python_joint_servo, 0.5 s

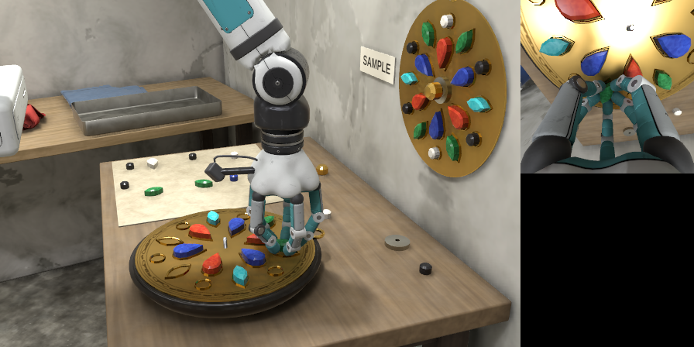R joints 28 42 105 1 34 -49, 520 -242 63, 0 1 -100, 94 35 0, 19, tips 0 -18 146, 20 -6 146, 8 11 146, -11 16 146, -18 -6 147. Torso joints 748. Base. Camera 258 -916 470, 30 88 -38, 94 -33 -3
arm.servo_j([0.489, 0.726, 1.831, 0.011, 0.586, -0.858])
arm.gripper.move(0.019)
arm.move_thumb(0.000, -0.018, 0.146)
arm.move_index(0.020, -0.006, 0.146)
arm.move_middle(0.008, 0.011, 0.146)
arm.move_ring(-0.011, 0.016, 0.146)
arm.move_little(-0.018, -0.006, 0.147)
torso.move(0.748)
base.move(0.000, 0.000, 0.000)

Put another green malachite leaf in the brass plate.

arm.servo_j([0.490, 0.730, 1.837, 0.014, 0.570, -0.903])
arm.gripper.move(0.004)
arm.move_thumb(0.000, -0.014, 0.144)
arm.move_index(0.015, -0.006, 0.144)
arm.move_middle(0.004, 0.007, 0.144)
arm.move_ring(-0.010, 0.011, 0.144)
arm.move_little(-0.011, -0.003, 0.143)
